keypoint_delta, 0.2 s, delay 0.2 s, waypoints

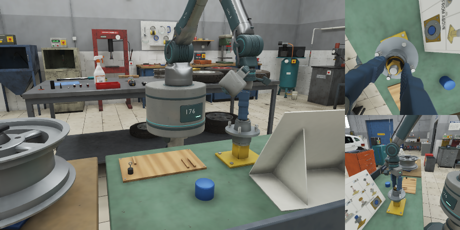R 259 236 823, 1 100 0, -35 0 -94, 38. Base. Camera 418, 0 27 96, 100 0 0

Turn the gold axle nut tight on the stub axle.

R517500503447500493549500503 B499500500
